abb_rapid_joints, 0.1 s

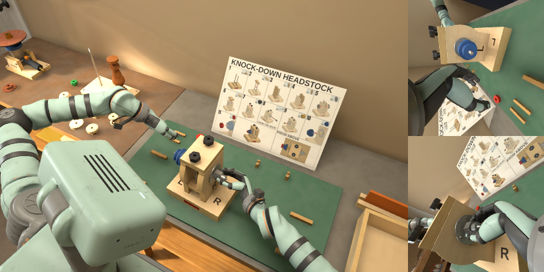R joints 46 56 -55 117 -141 10 -53, 460 -13 146, -12 99 6, 93 13 -34, 20, tips 13 22 104, 20 54 105, 5 56 105. L joints 73 82 -64 108 -83 48 91, 533 226 154, 59 -1 -81, 14 99 9, 47, tips 13 -10 104, 20 -69 105, 6 -69 105. Torso joints 243. Base. Camera -18 -257 908, 58 36 -74, 50 -87 -3
T_ROB_R: MoveAbsJ [45.9,55.8,-54.6,117.5,-141.3,9.8,-52.7], vmax, fine, tool0;
T_ROB_R: g_MoveTo 20.3;
T_ROB_R: Set_thumb [12.8,22.4,104.2];
T_ROB_R: Set_index [20.3,54.4,104.5];
T_ROB_R: Set_middle [4.6,56.0,104.8];
T_ROB_L: MoveAbsJ [72.9,81.6,-64.1,107.9,-83.1,48.2,90.9], vmax, fine, tool0;
T_ROB_L: g_MoveTo 46.9;
T_ROB_L: Set_thumb [12.5,-9.8,104.4];
T_ROB_L: Set_index [19.9,-69.2,105.5];
T_ROB_L: Set_middle [5.9,-69.2,105.3];
Set_torso [243.5];
Set_base [0.0,0.0,0.0];

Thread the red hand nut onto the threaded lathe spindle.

T_ROB_R: MoveAbsJ [46.0,55.8,-54.9,117.3,-141.1,9.5,-52.7], vmax, fine, tool0;
T_ROB_R: g_MoveTo 5.2;
T_ROB_R: Set_thumb [12.3,38.4,99.3];
T_ROB_R: Set_index [19.2,48.8,102.8];
T_ROB_R: Set_middle [4.5,48.4,102.0];
T_ROB_L: MoveAbsJ [78.4,73.6,-69.1,99.5,-93.0,51.0,113.3], vmax, fine, tool0;
T_ROB_L: g_MoveTo 47.1;
T_ROB_L: Set_thumb [12.6,-10.3,104.4];
T_ROB_L: Set_index [19.9,-69.8,105.5];
T_ROB_L: Set_middle [5.5,-69.7,105.4];
Set_base [0.0,0.1,0.0];
